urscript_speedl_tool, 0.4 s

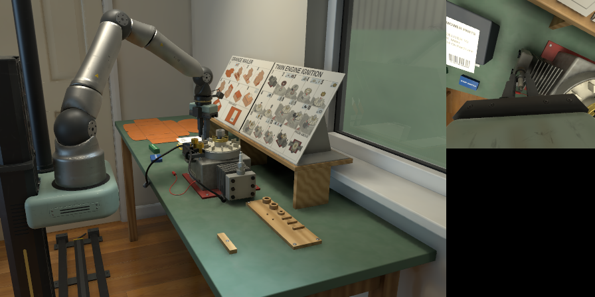R -77 403 1529, 0 100 0, 75 0 -67, 19. Base. Camera 539, 0 29 96, 100 0 0

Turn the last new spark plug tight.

speedl(in_tool([0.000, -0.002, 0.000, 0.00, 0.00, -1.57]), a=5)
rq_move(178)
set_base([0.000, 0.000, 0.000])
